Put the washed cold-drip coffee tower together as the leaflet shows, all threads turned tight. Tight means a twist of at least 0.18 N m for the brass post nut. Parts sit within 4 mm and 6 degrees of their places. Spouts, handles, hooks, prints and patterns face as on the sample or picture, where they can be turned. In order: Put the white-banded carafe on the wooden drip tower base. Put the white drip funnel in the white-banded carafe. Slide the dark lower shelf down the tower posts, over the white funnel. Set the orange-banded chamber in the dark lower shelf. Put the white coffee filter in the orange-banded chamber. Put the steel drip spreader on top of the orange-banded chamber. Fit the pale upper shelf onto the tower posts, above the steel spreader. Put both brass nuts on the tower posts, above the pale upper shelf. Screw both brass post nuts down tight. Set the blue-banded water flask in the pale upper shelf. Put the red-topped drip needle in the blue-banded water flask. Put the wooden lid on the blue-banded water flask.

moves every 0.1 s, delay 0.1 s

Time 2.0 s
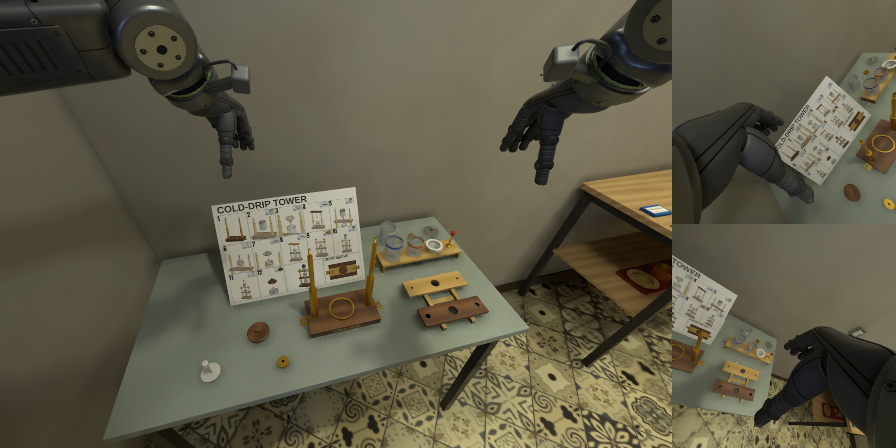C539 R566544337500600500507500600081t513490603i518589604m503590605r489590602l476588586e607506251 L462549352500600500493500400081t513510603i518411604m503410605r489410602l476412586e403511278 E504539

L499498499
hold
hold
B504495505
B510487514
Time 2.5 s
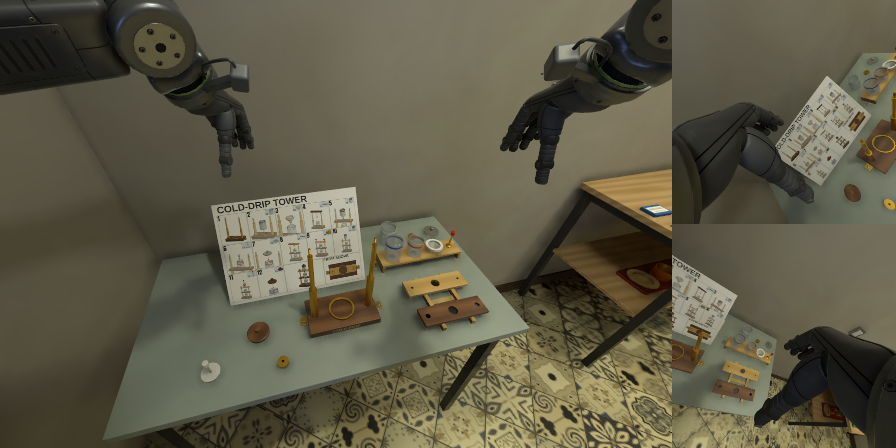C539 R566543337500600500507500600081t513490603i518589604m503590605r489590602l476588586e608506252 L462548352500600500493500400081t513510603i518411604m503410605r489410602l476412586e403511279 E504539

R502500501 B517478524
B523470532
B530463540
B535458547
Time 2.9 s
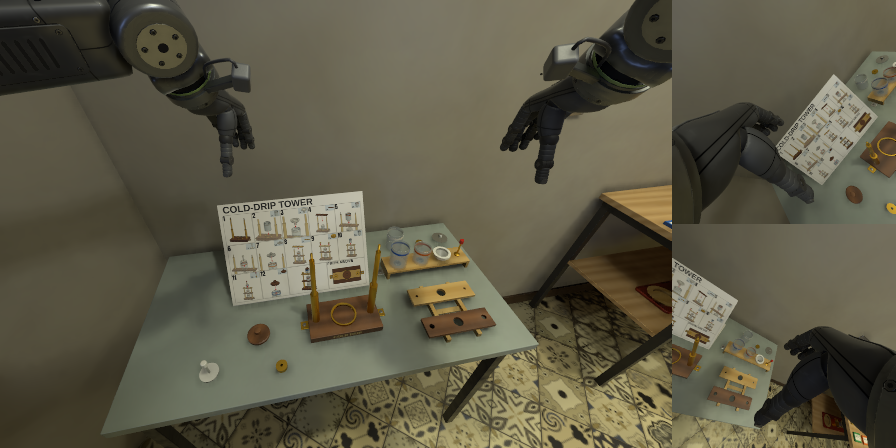C538 R567543338500600500507500600081t513490603i518589604m503590605r489590602l476588586e610507256 L462548352500600500493500400081t513510603i518411604m503410605r489410602l476412586e405511280 E504539

B538454552
B540451555
B542450556
B542450555
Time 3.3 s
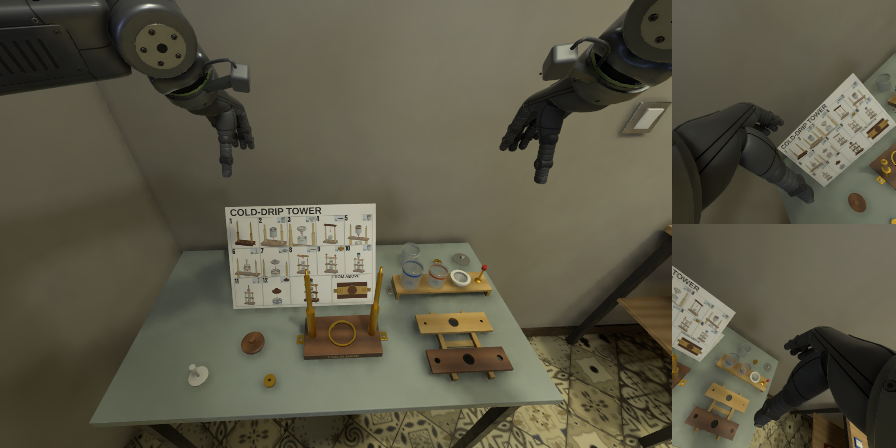C539 R566543338500600500507500600081t513490603i518589604m503590605r489590602l476588586e609506256 L462548352500600500493500400081t513510603i518411604m503410605r489410602l476412586e404511279 E504539

B540452553
B536456550
B532461544
B527467536
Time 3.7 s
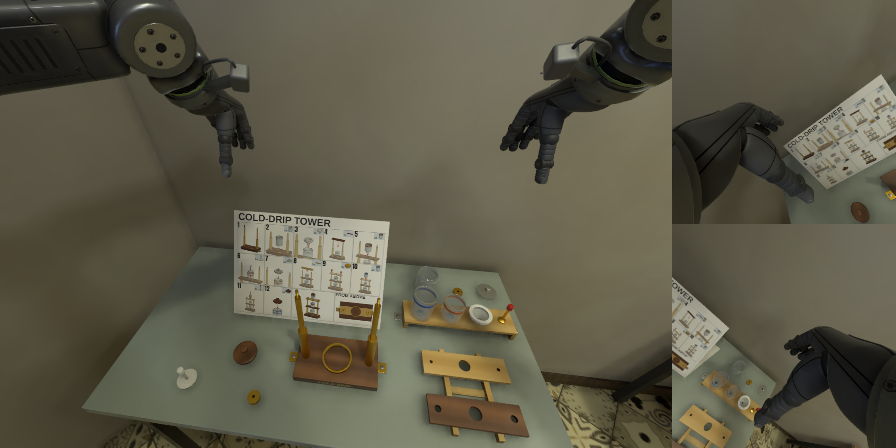C539 R566544337500600499507501600081t513490603i518589604m503590605r489590602l476588586e608506254 L462548352500600500493500400081t513510603i518411604m503410605r489410602l476412586e403511278 E504539

B520474528
B513483519
B506492509
hold
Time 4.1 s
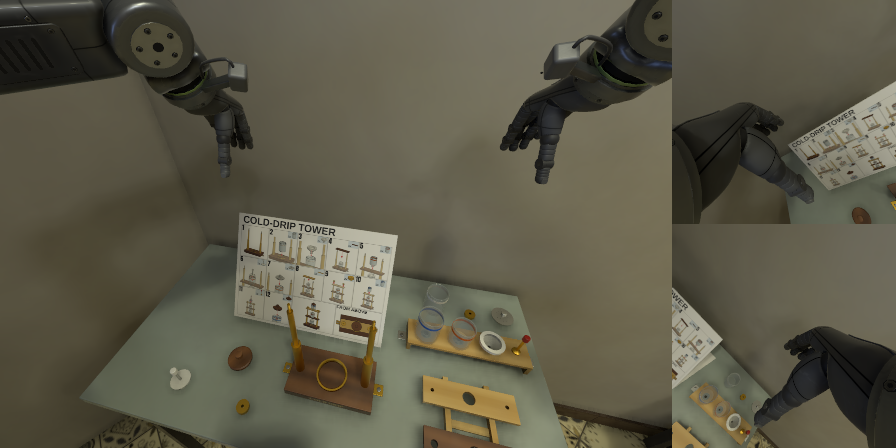C539 R566543337500600499507501600081t513490603i518589604m503590605r489590602l476588586e606506250 L461548351500600500493500400081t513510603i518411604m503410605r489410602l476412586e401511277 E504539

hold
hold
hold
hold
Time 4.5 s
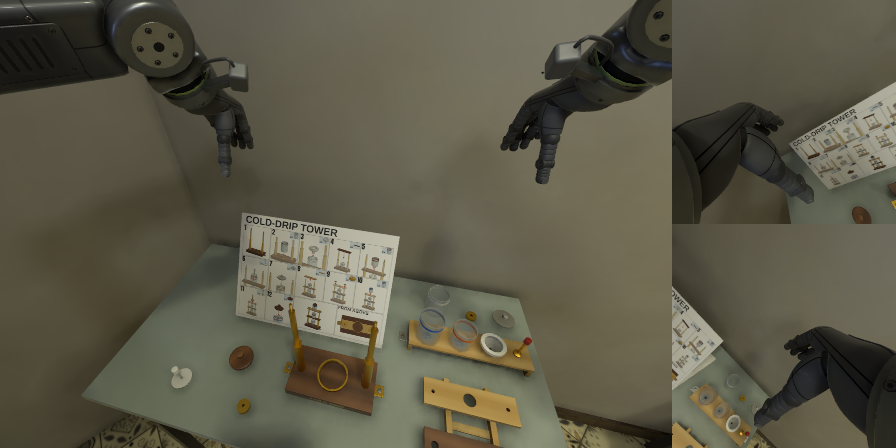C539 R566543337500600500507500600081t513490603i518589604m503590605r489590602l476588586e608506252 L462548352500600500493500400081t513510603i518411604m503410605r489410602l476412586e403511279 E504539

hold
hold
hold
hold
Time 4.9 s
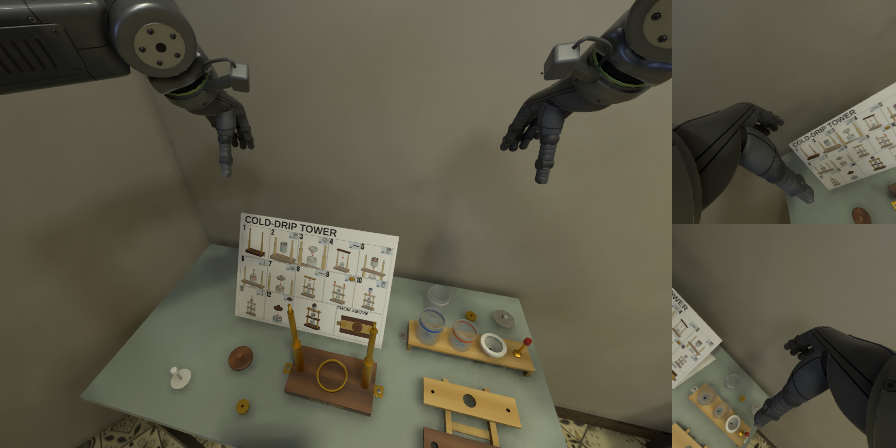C539 R566543337500600500507500600081t513490603i518589604m503590605r489590602l476588586e607506251 L462548352500600500493500400081t513510603i518411604m503410605r489410602l476412586e402511278 E504539

hold
hold
E500504
E499523
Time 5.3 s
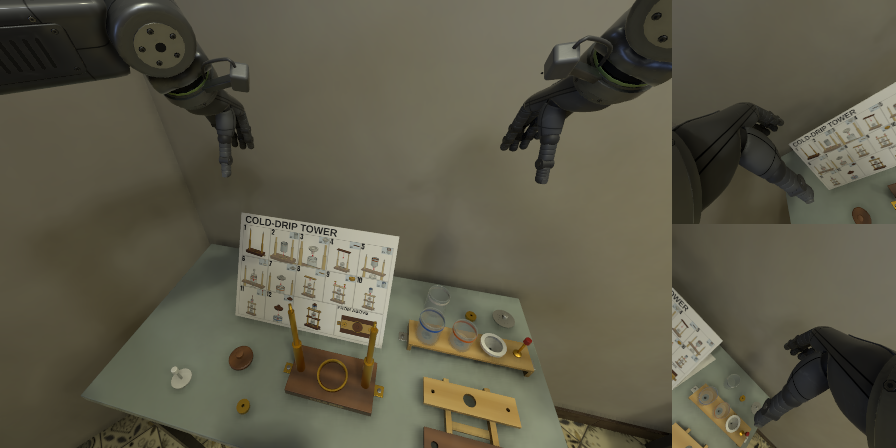C539 R566543337500600500507500600081t513490603i518589604m503590605r489590602l476588586e607506251 L462548352500600500493500400081t513510603i518411604m503410605r489410602l476412586e403511278 E504539

E498550
E497570
E497571
E498551
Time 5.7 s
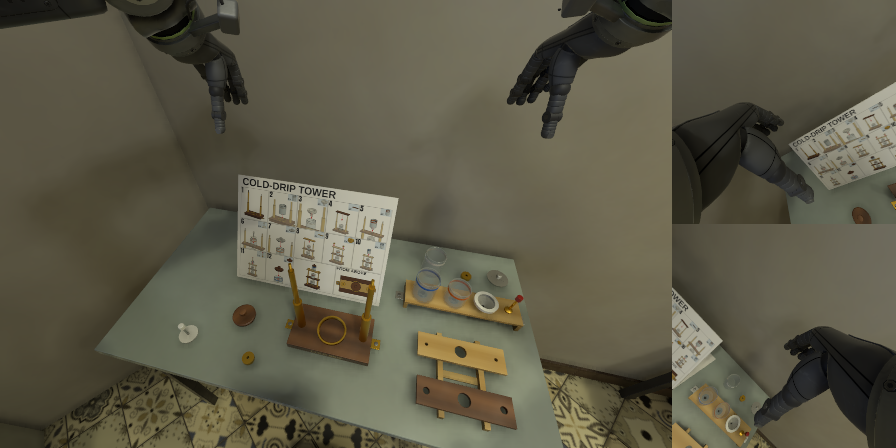C551 R566539340500600500506500600081t513490603i518589604m503590605r489590602l476588586e607502254 L461544354500600500494500400081t513510603i518411604m503410605r489410602l476412586e402507280 E503551

hold
hold
hold
hold
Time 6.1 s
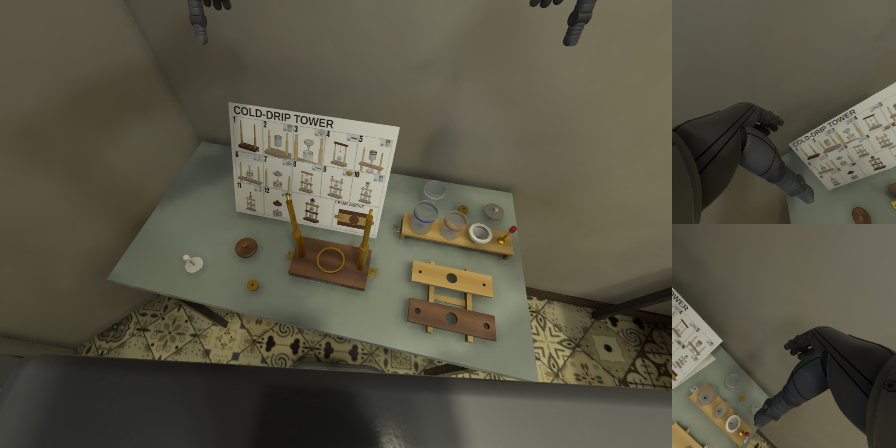C558 R565536342500600500506500600081t513490603i518589604m503590605r489590602l476588586e607499256 L461541355500600500494500400081t513510603i518411604m503410605r489410602l476412586e402504282 E503558

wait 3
Rr500499500
Ri501500500r500485501l500495502
Ri502500500m501500500r501459492l503472506
Rm502500500r502447467l506450491
Rr502461457l506451467
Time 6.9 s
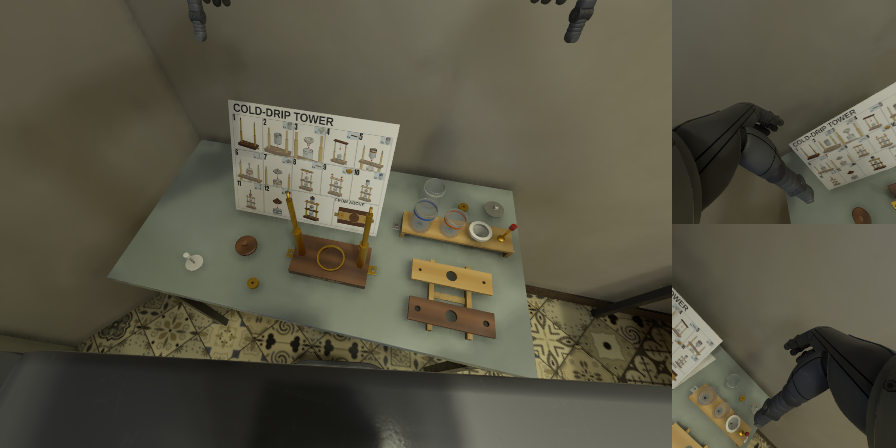C558 R565536342500600500506500600081t513490603i519589604m504590605r490550594l480561591e607499256 L461541355500600500494500400081t513510603i518411604m503410605r489410602l476412586e402504282 E503559

Rr501483465l502471461
Rl501494472
Rr500499494l501501491
Rr500500495
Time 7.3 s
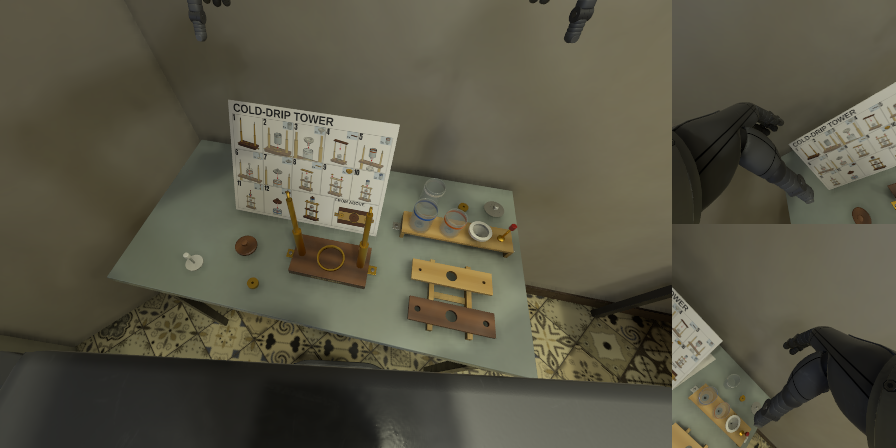C558 R565536342500600500506500600081t513489603i520589604m505590605r491534560l482532553e607499256 L461541355500600500494500400081t513510603i518411604m503410605r489410602l476412586e402504282 E503559

R502499498r500501497l500500498
R507498497501501499500r500500498l500500498
R515497495501502498500e502499491
R524495492502504497500e504497485
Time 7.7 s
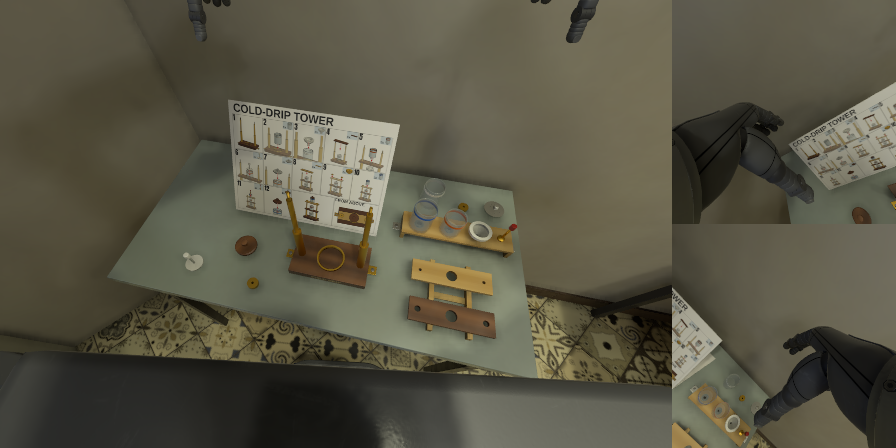C558 R567536342501600500507500600081t513489603i520589604m505590605r491534556l482532551e608500255 L461541355500600500494500400081t513510603i518411604m503410605r489410602l476412586e402504282 E503559

R534494488502505496500e505497478
R543494484502507495500e508499472
R551495479502508495500e510501467
R557496474502508495500e511504462
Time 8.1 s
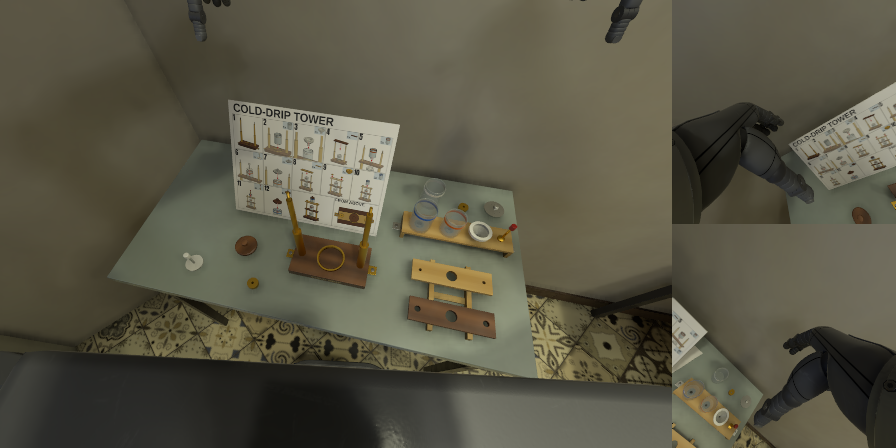C558 R581534337506600503514497599081t513489603i520589604m505590605r491533556l482532550e610499246 L461541355500600500494500400081t513510603i518411604m503410605r489410602l476412586e402504282 E503559

R561499470501508496500e513508458
R562504465501508497500e513513456
R561511462500508498500e514519455
R557518460500507500500e515525456
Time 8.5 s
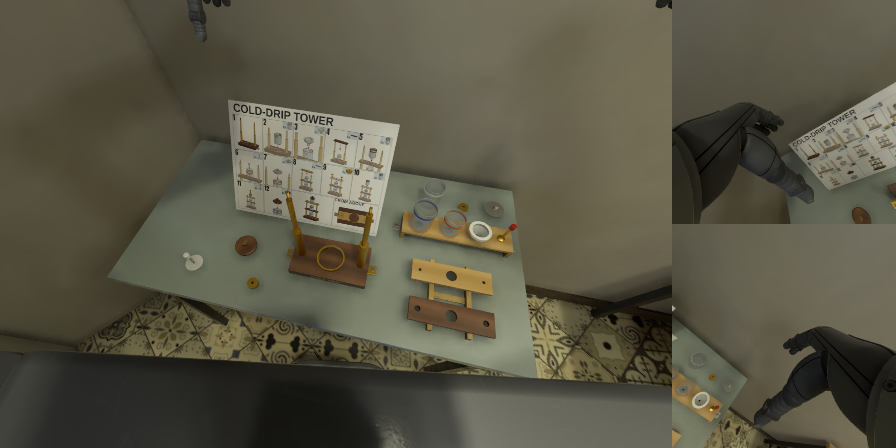C558 R602535326509599504523494597081t513489603i520589604m505590605r491533556l482532550e615504230 L461541356500600500494500400081t513510603i518411604m503410605r489410602l476412586e402504282 E503558

R550526460499505502500e515531459
R541533463498502504500e515536463
R530540467498499505500e514540469
R518544473497496506500e514543476
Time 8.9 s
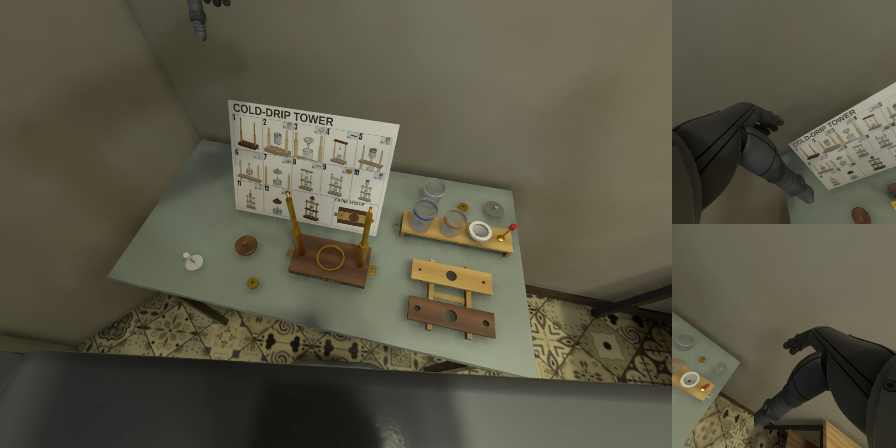C558 R616544315506600503527495596081t513489603i520589604m505590605r491533556l482532550e621516216 L461541356500600500494500400081t513510603i518411604m503410605r489410602l476412586e402504282 E503559

R506546480497492506500e514546484
R494547488498489506500e513546493
R484545495498486505500e513547500
R475541500499484504500e511543507
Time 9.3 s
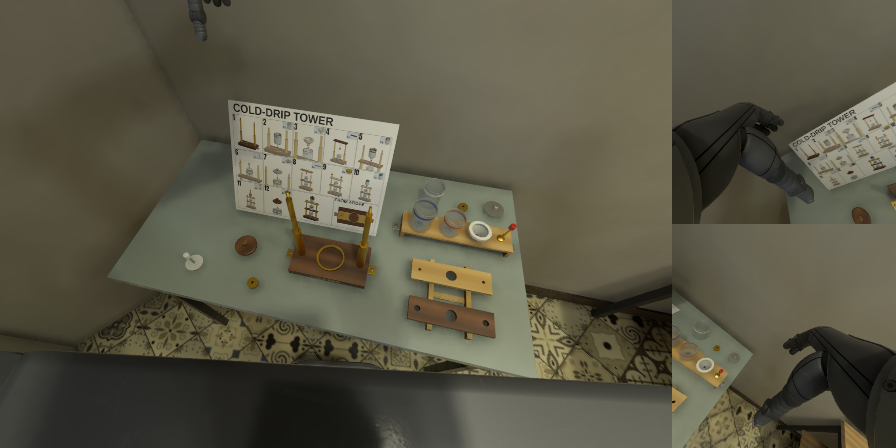C558 R618562309497600501516499599081t513489603i520589604m505590605r491533556l482532550e625532212 L461541356500600500494500400081t513510603i518411604m503410605r489410602l476412586e402504282 E503559

R469535504499482503500e510539513
R465530506499481502500e509535517
R463525507500481500500e507528519
R463520507500482499500e506521521
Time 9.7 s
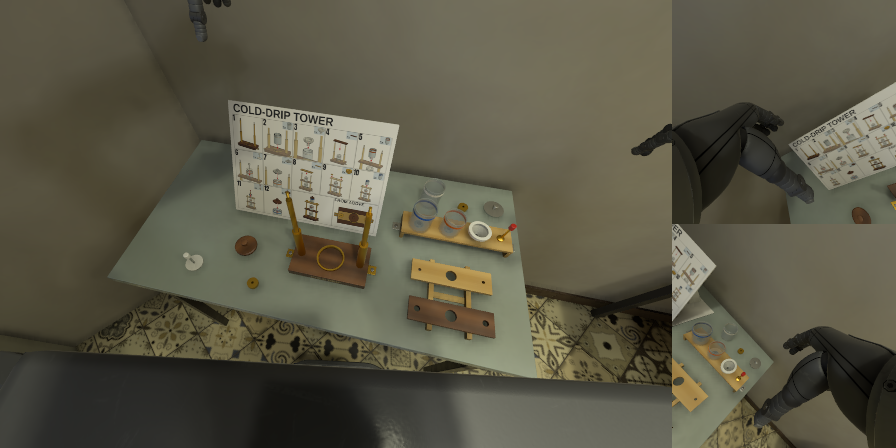C558 R608573310494600499496500600081t513489603i520589604m505590605r491533556l482532550e628545216 L461542356500600500494500400081t513510603i518411604m503410605r489410602l476412586e402505282 E503559

R465516507501483498500e505516520
R469511506501484498500e503512519 Le500502500
R473509504501486497500e502509517 Le499501501
R477506503501488497500e501505514
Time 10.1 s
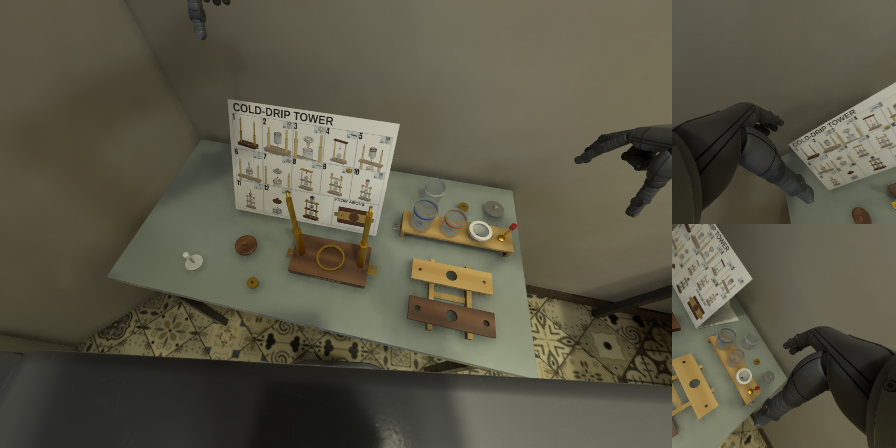C558 R597578313497600499476500597081t513489603i520589604m505590605r491533556l482532550e629549223 L461541356500600500494500400081t513510603i518411604m503410605r489410602l476412586e402504282 E503559

R482504501501490498500e500503512
R487503501501493498500e500501509
R491501500500495499500e500501506
Re499500504
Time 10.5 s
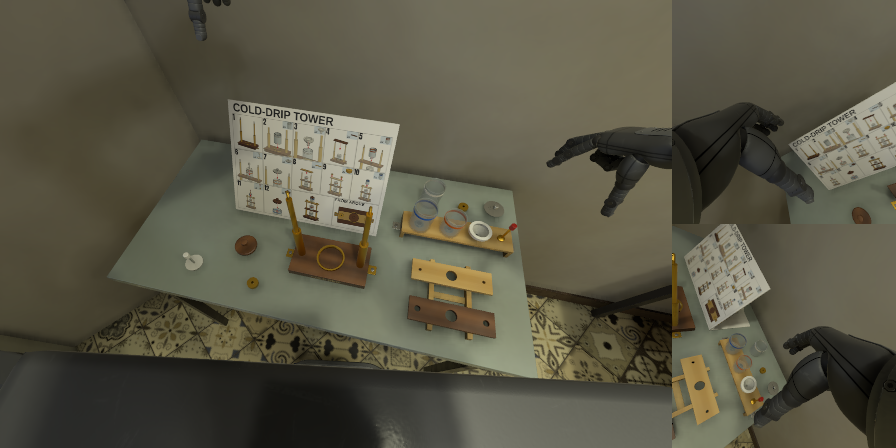C558 R591580314500600500465500594081t513489603i520589604m505590605r491533556l482532550e630550226 L461541356500600500494500400081t513510603i518411604m503410605r489410602l476412586e402505282 E503559

R498500499500499500500
hold
hold
hold
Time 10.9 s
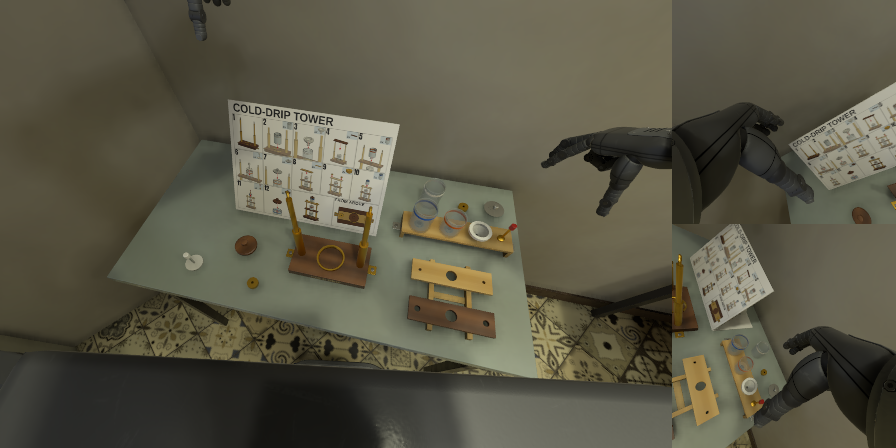C558 R591580314500600500464500593081t513489603i520589604m505590605r491533556l482532550e630550226 L461541356500600500494500400081t513510603i518411604m503410605r489410602l476412586e402505282 E503559

hold
hold
R499499498
R498498498
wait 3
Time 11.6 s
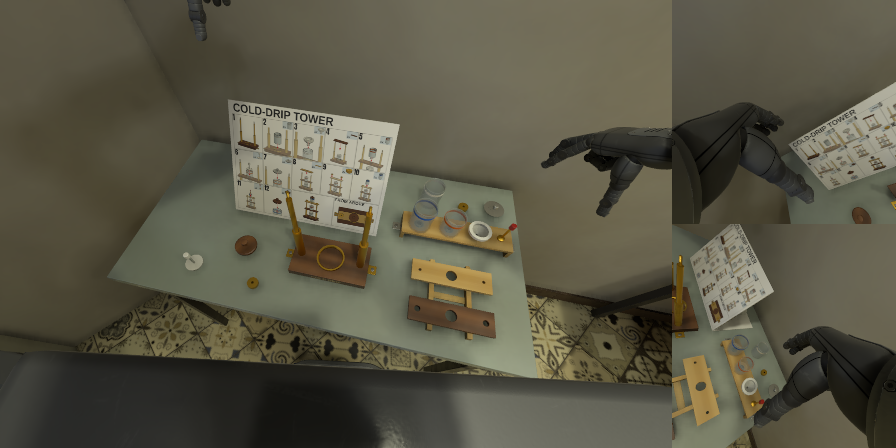C558 R590580314500600500464500593081t513489603i520589604m505590605r491533556l482532550e630550226 L461541356500600500494500400081t513510603i518411604m503410605r489410602l476412586e402505282 E503559

R497507506t500502501i500497501m500498500
R494515515t500504501i500495501
R490526527t500516504i500490503m500492501r500501498l500501498
R487535537t500503501i500499500m500499500r500501500l500501500
R485542543t500499500m500499500
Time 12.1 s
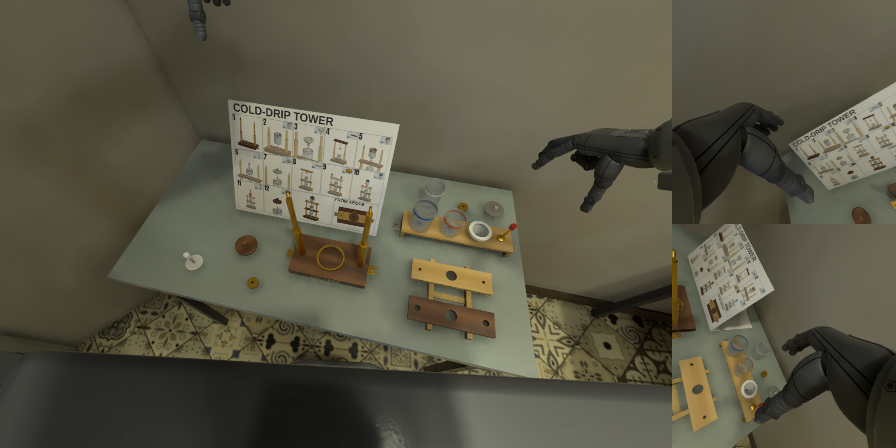C558 R588588322500600499464500593072t513499606i520582606m505584606r491534554l482533549e630549234 L461541356500600500494500400081t513510603i518411604m503410605r489410602l476412586e402505282 E503559

R484545546r500500501
R484546547t500496499e491499554
R483546547e487501556
R483546547e484503556
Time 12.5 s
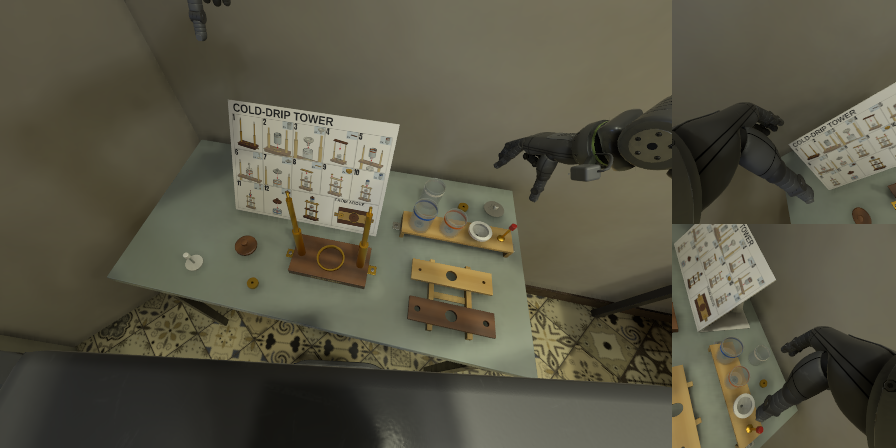C558 R583602336500600499464501593078t513493604i519582606m505586605r491534555l482533550e627549252 L461542355500600500494500400081t513510603i518411604m503410605r489410602l476412586e402505282 E503559

R483547547
R484547547
R484547546
R485548545
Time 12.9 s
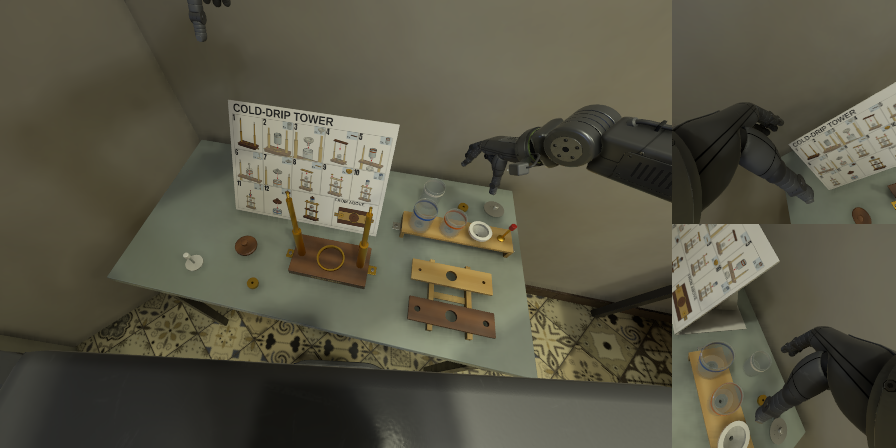C558 R578618353500600499464501593079t513493604i519582606m505586605r491534555l482533550e620553271 L461541355500600500494500400081t513510603i518411604m503410605r489410602l476412586e402505282 E503559

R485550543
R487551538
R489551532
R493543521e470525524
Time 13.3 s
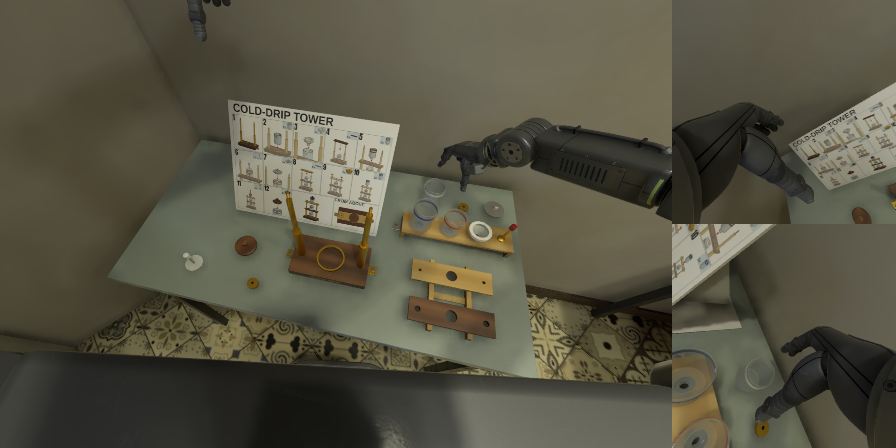C558 R573636367500600499464501593079t513493604i519582606m505586605r491534555l482533550e608562285 L461541355500600500494500400081t513510603i518411604m503410605r489410602l476412586e402505281 E503559

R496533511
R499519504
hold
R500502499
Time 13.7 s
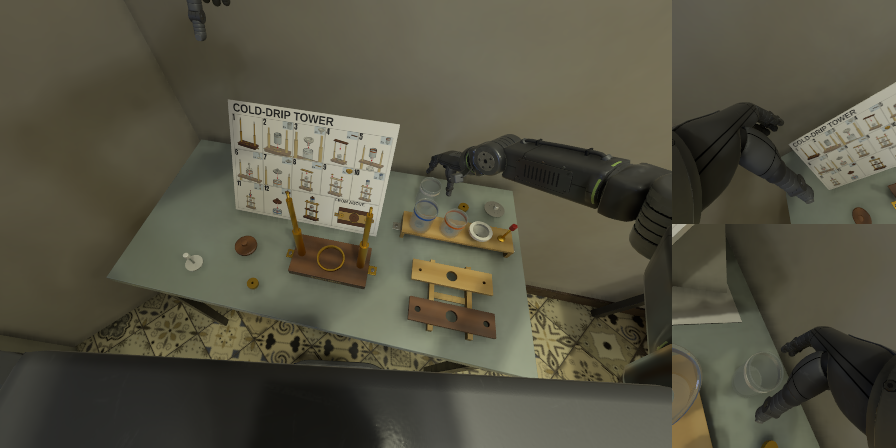C558 R572646372500600499464500593079t513493604i519582606m505586605r491534555l482533550e603567289 L461541355500600500494500400081t513510603i518411604m503410605r489410602l476412586e402505281 E503559

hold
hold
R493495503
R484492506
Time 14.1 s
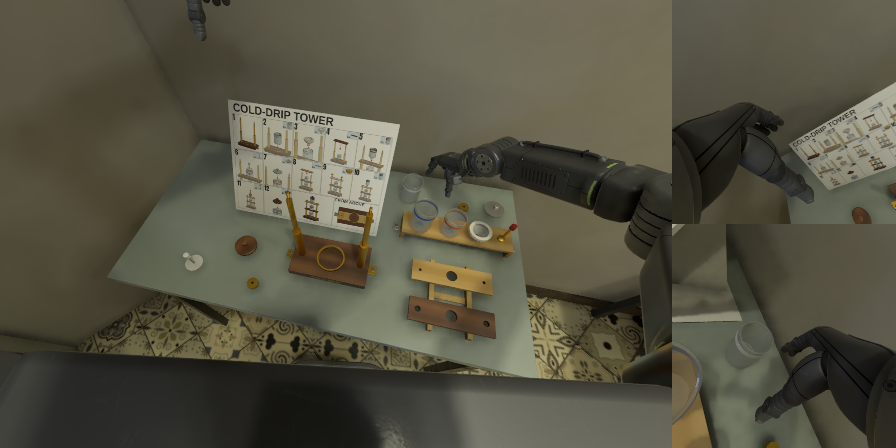C558 R572647372500600500464500593079t513493604i519582606m505586605r491534555l482533550e602567289 L461541355500600500494500400081t513510603i518411604m503410605r489410602l476412586e402505281 E503559

R473492510
R466496510
R468501507
R475505503
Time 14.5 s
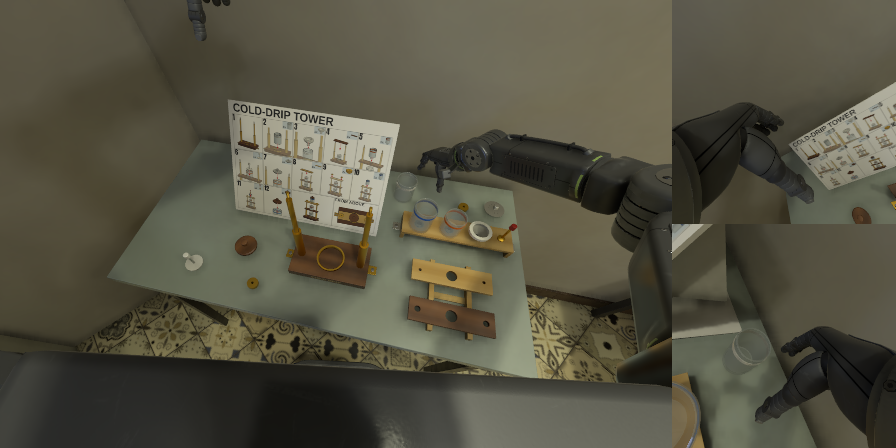C558 R562645376500600500464500593079t513493604i519582606m505586605r491534555l482533550e597567293 L461541355500600500494500400081t513510603i518411604m503410605r489410602l476412586e402505281 E503559

R486505500
R494503499501500500500
hold
hold
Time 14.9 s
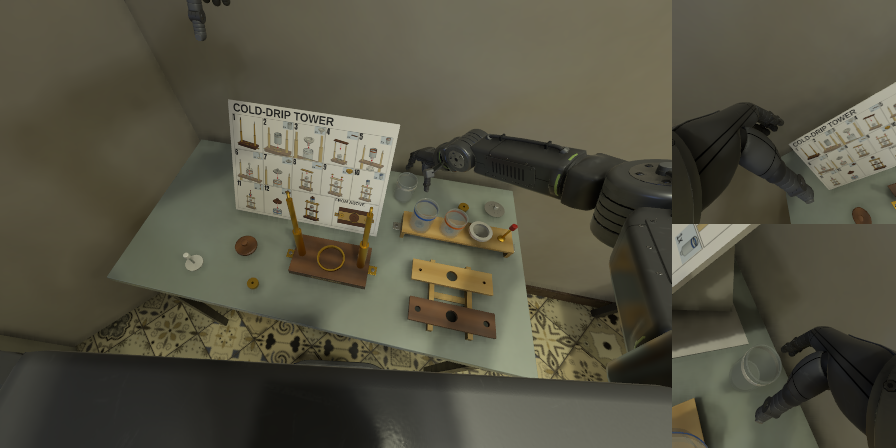C558 R559647376500600500464500593079t513493604i519582606m505586605r491534555l482533550e595568294 L461541355500600500494500400081t513510603i518411604m503410605r489410602l476412586e402505281 E503559

hold
R493499500
R488499502
R485499503
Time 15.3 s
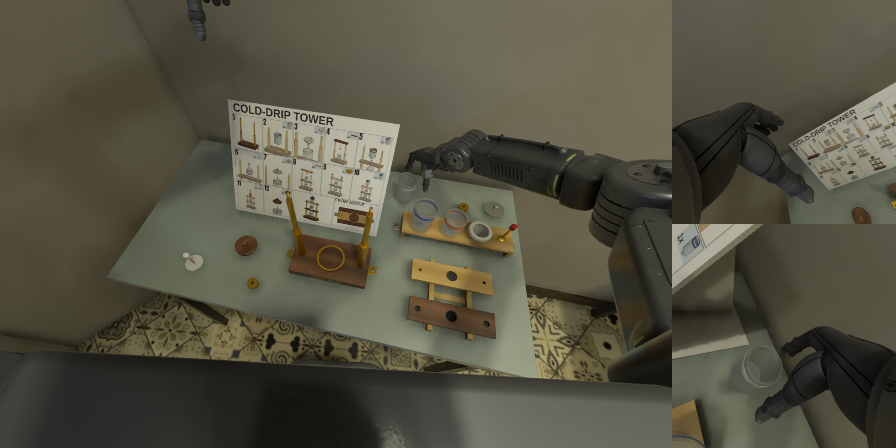C558 R557647377500600500464500593079t513493604i519582606m505586605r491534555l482533550e594568295 L461541355500600500494500400081t513510603i518411604m503410605r489410602l476412586e402505281 E503559

R485499502
R490499501
hold
hold
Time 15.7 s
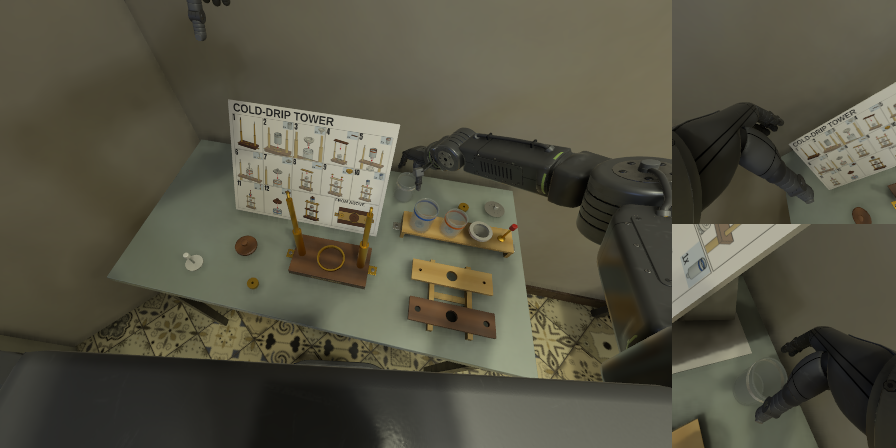C558 R553647378500600500464500593079t513493604i519582606m505586605r491534555l482533550e592569296 L461541355500600500494500400081t513510603i518411604m503410605r489410602l476412586e402505281 E503559

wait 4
R501499498
hold
hold
hold
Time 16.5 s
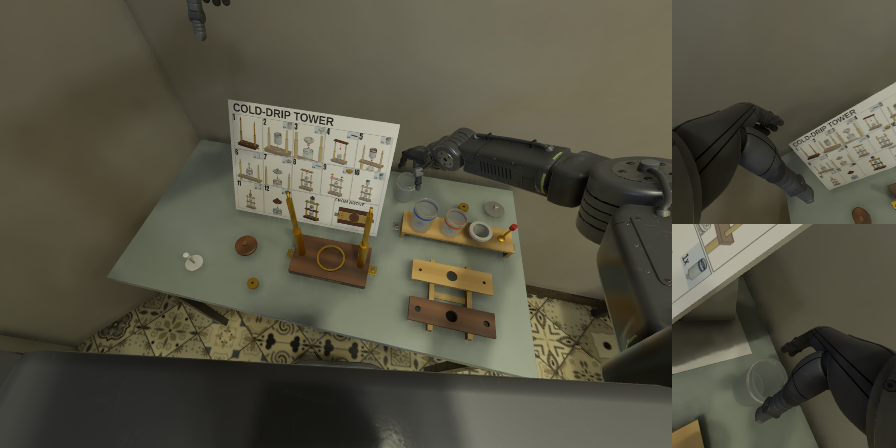C558 R553647378500600500464500593079t513493604i519582606m505586605r491534555l482533550e592569296 L461541355500600500494500400081t513510603i518411604m503410605r489410602l476412586e402505281 E503559

R500507498t500503500i500503499m500498500
R500515498t500509500i500497499m500492500
R500519498t500512500i501493499m500489500e489510503
R500517499t500511500m500489500
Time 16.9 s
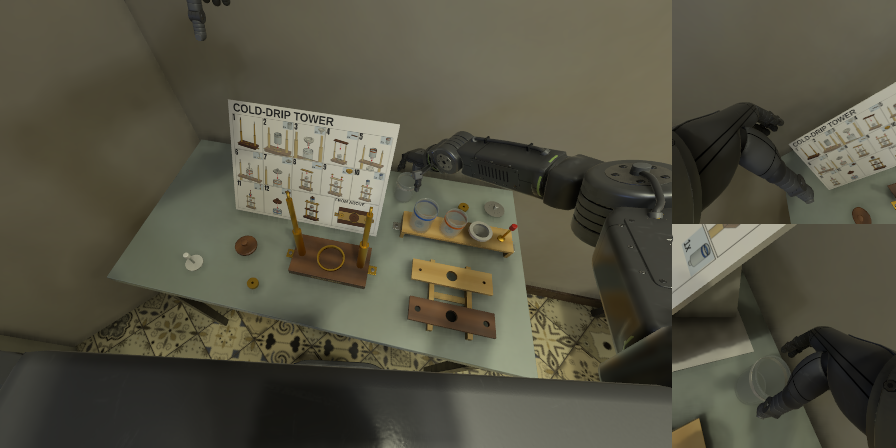C558 R553651378500600500464500593066t513501605i519578606m505579605r491534555l482533550e590571297 L461541355500600500494500400081t513510603i518411604m503410605r489410602l476412586e402505281 E503559

R499513499500500499500t500512500i500492499m500488500
R500509499t500505500i500490500m500489500
R500505498t500501500i500495500m500500499
Rt500508500i499500500m500498499r500500499l501500499
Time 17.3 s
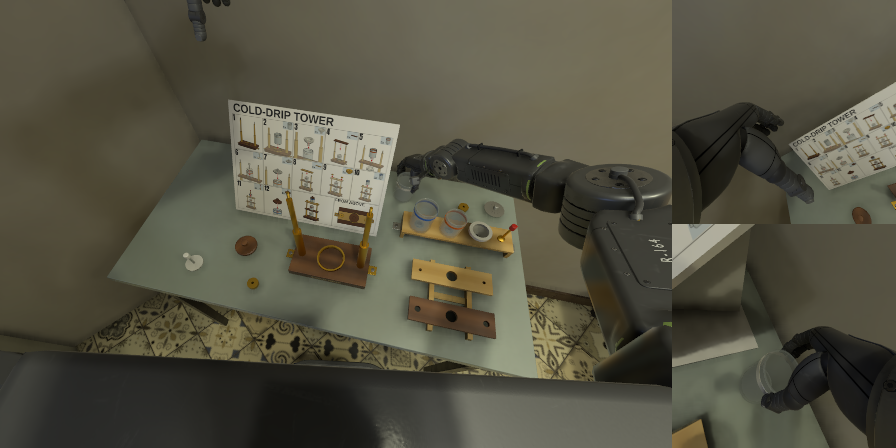C558 R553655378501600500464500593054t513505604i520571606m505572605r491534555l482533550e588573297 L461541355500600500494500400081t513510603i518411604m503410605r489410602l476412586e402505282 E503559

Rt500516499i499499500m500496499r500500497l501500498
Rt501520498i499495500m500492499
Rt501518498l501500498
Rt501518498i500492500m500490499r500500498l500500498
Rr500500498
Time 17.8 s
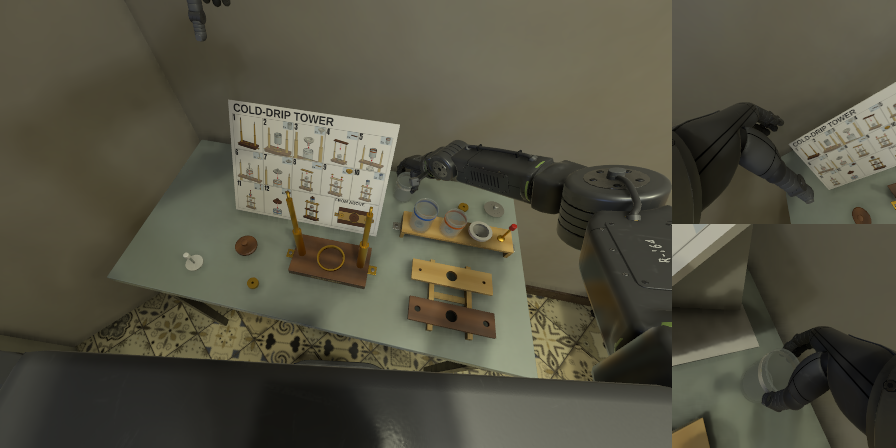C558 R553655378501600500464500593052t513508604i520572606m505572605r492534552l482533547e588573297 L461541355500600500494500400081t513510603i518411604m503410605r489410602l476412586e402505282 E503559

Rr500500498l500500498
R500495499t500518498r500500498
R500486498
R500470498r500500498l500501498
R500453498
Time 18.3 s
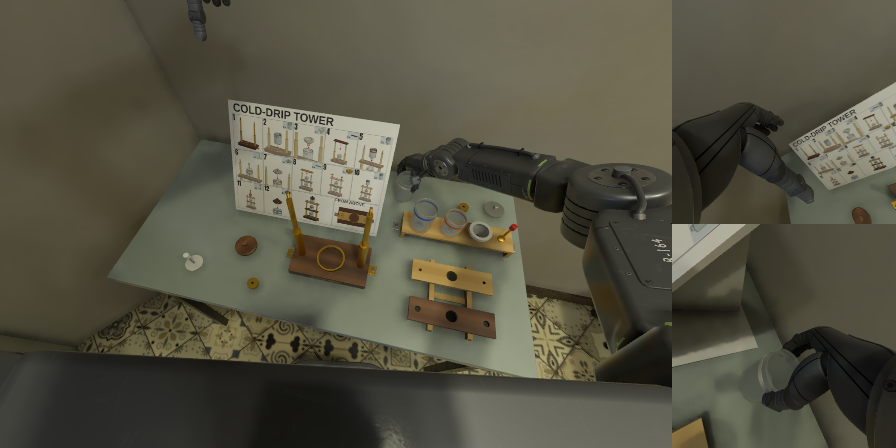C558 R553651378501600500464500593052t513508604i520572606m505572605r492534550l482534545e590571297 L461541355500600500494500400081t513510603i518411604m503410605r489410602l476412586e402505281 E503559

R499440498
R499433497r500501498l500501498e519463496
R498430496e516462497
R498430495e516463493
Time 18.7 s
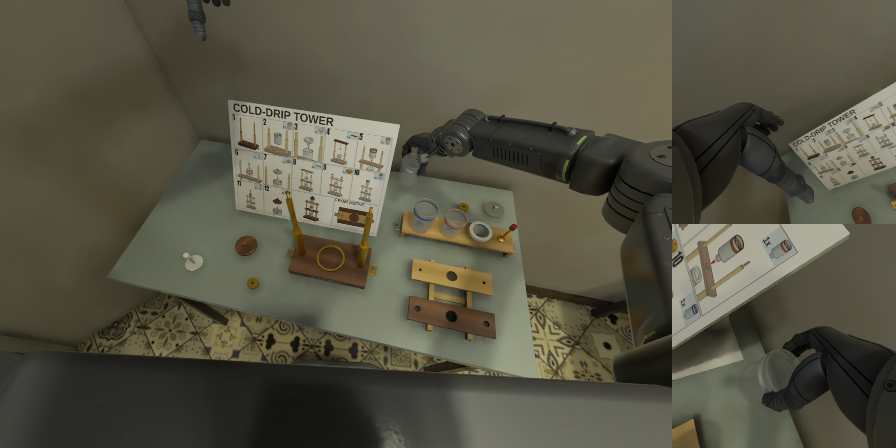C558 R553630377501600501464500593052t513508604i520572606m505572605r492535548l482535543e597559295 L461541355500600500494500400081t513510603i518411604m503410605r489410602l476412586e402505281 E503559

R497430493e513466494
R496430491r500501500e511467493
R493430487e509467493
R489432483e507469493
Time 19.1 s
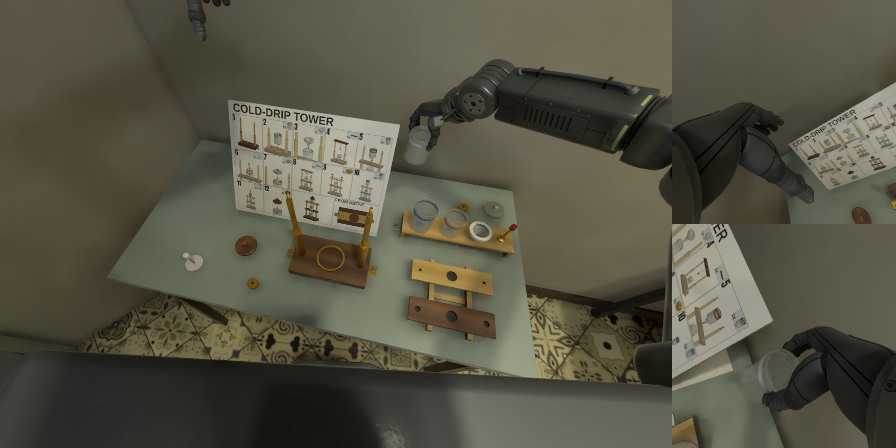C558 R552607375501600501464500593052t513508604i520572606m505572605r492535547l482535543e602547292 L461542355500600500494500400081t513510603i518411604m503410605r489410602l476412586e402505281 E503559

R483435477e506470492
R477440472e504472492
R470449465e502474493
R463459459e498476496
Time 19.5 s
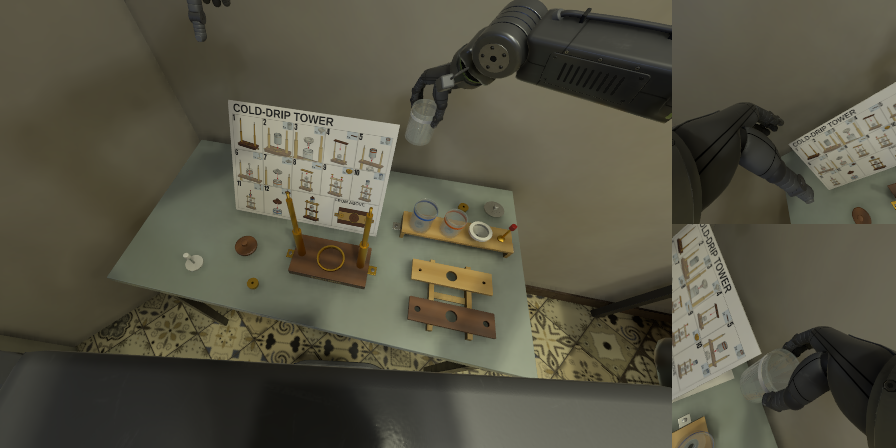C558 R545586366501600501464500593052t513508604i520572606m505572605r492536547l482535543e604536289 L461541355500600500494500400081t513510603i518411604m503410605r489410602l476412586e402505281 E503559

R457471455
R452482453
R450494452
R450505452
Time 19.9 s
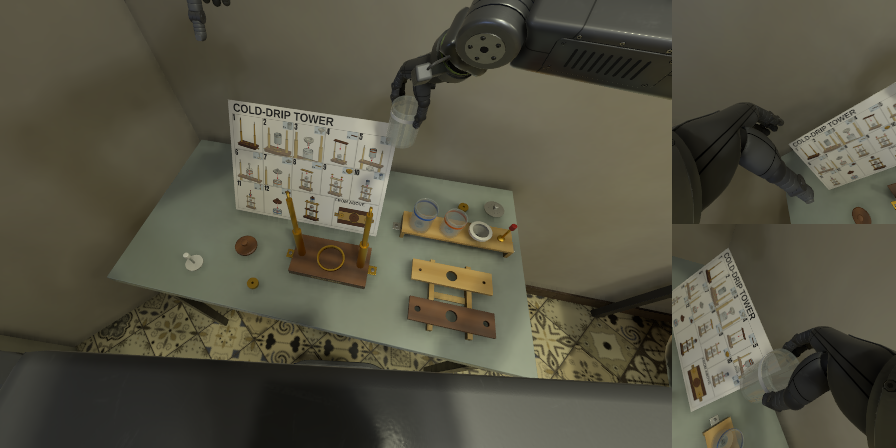C558 R529579351501600501464500593052t513508604i520572606m505572605r492536547l482535543e602531289 L461541355500600500494500400081t513510603i518411604m503410605r489410602l476412586e402505282 E503559

R452516454
R455527456499500501500e474503519
R459536460e472510521
R463544464e471516522
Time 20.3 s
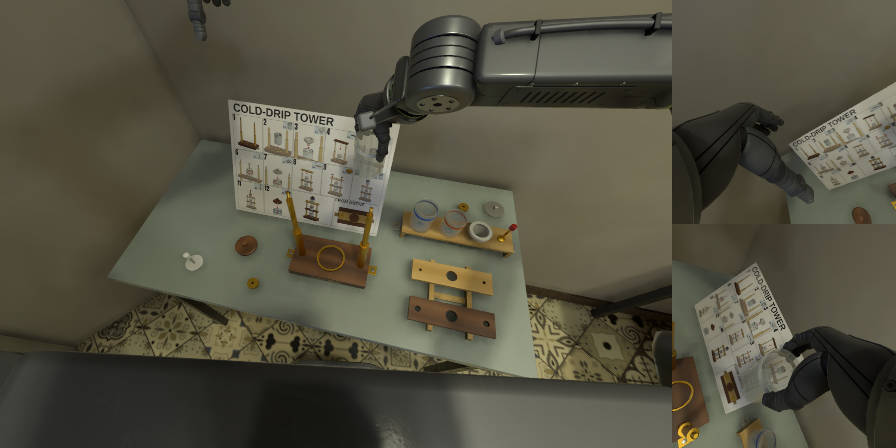C558 R513587337501600500465500594052t513508604i520572606m505572605r492536547l482535543e594531295 L461541355500600500494500400081t513510603i518411604m503410605r489410602l476412586e402505282 E503559

R468551469e470526522
R472556473e473531520
R478560477e475539517
R483563481e475541514
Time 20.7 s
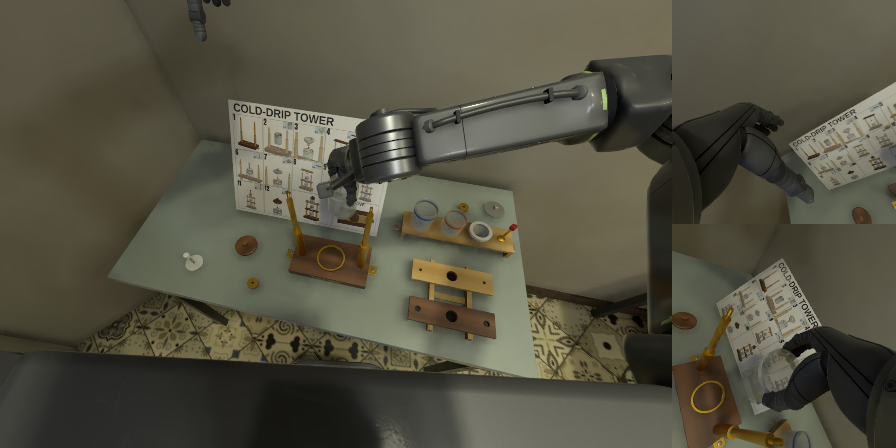C558 R503605327501600500464500593052t513508604i520572606m505572605r492536547l482535543e585541303 L461541355500600500494500400081t513510603i518411604m503410605r489410602l476412586e402505282 E503559

R487565485
R490566489
R493566491e484547502
R496564494e486544499
